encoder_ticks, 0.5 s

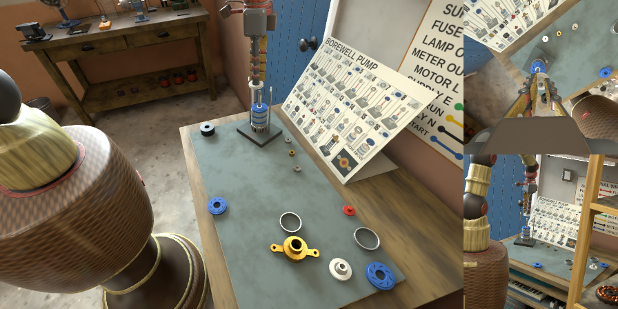R joints 8 16 25 87 0 52 43, 622 -86 238, 0 0 -100, -78 -63 0, 16. Torso joints 299. Base. Camera 218 -561 555, 36 59 -72, 81 -58 -8
2143,2228,2333,3034,2048,2641,2532,16,299,0,0,2048

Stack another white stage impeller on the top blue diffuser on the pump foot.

2142,2250,2334,3016,2049,2634,2533,12,299,0,0,2048
